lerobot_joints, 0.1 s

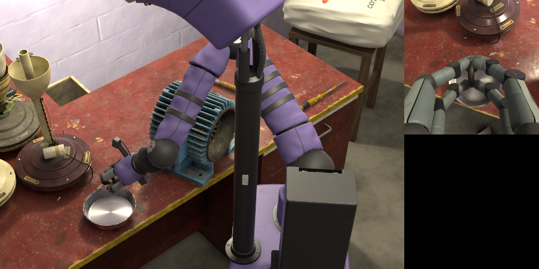R joints -34 52 72 131 59 -62 29, 131 522 163, 28 65 -71, 89 -45 -6, 2, tips 19 -10 146, 18 9 146, -18 9 146, -18 -9 146. Torso joints 517. Camera -1092 129 1485, 73 8 -68, 10 -100 -2
{"j1.pos": -34.1, "j2.pos": 52.4, "j3.pos": 72.1, "j4.pos": 131.1, "j5.pos": 59.1, "j6.pos": -62.3, "j7.pos": 29.3, "grip.pos": 2, "thumb_x.pos": 18.8, "thumb_y.pos": -9.7, "thumb_z.pos": 145.9, "index_x.pos": 18.4, "index_y.pos": 8.7, "index_z.pos": 146.0, "middle_x.pos": -18.4, "middle_y.pos": 9.2, "middle_z.pos": 145.6, "ring_x.pos": -18.4, "ring_y.pos": -9.5, "ring_z.pos": 146.2, "t1.pos": 516.8}

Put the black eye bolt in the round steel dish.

{"j1.pos": -37.4, "j2.pos": 56.8, "j3.pos": 66.5, "j4.pos": 131.3, "j5.pos": 52.5, "j6.pos": -64.2, "j7.pos": 29.5, "grip.pos": 0, "thumb_x.pos": 18.5, "thumb_y.pos": 2.4, "thumb_z.pos": 140.0, "index_x.pos": 18.4, "index_y.pos": -12.0, "index_z.pos": 134.6, "middle_x.pos": -18.4, "middle_y.pos": -7.0, "middle_z.pos": 137.5, "ring_x.pos": -18.4, "ring_y.pos": 9.3, "ring_z.pos": 136.8, "t1.pos": 517.3}
